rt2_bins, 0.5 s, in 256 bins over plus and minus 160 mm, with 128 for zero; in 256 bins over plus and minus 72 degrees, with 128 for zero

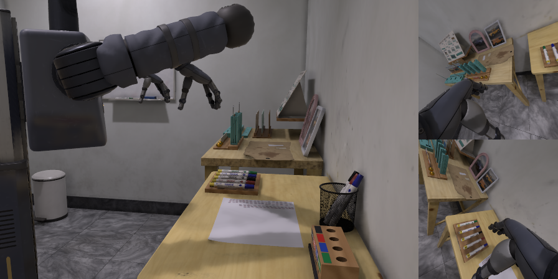R 438 43 278, 0 0 -100, 100 0 0, 96, tips 15 -12 123, 21 106 124, 4 106 125, -13 107 122, -28 104 102. L 422 446 277, 0 0 -100, -100 0 0, 96, tips 15 12 123, 21 -106 124, 4 -106 125, -13 -107 122, -28 -104 102. Base. Camera -32 -987 354, 44 88 -16, 90 -45 0

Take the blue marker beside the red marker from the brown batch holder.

0 128 128 128 128 128 128 0 128 128 128 128 128 128 128 128 128 128 128 128 128 128 128 128 128 128 128 128 128 0 128 128 128 128 128 128 128 128 128 128 128 128 128 128 128 128 128 98
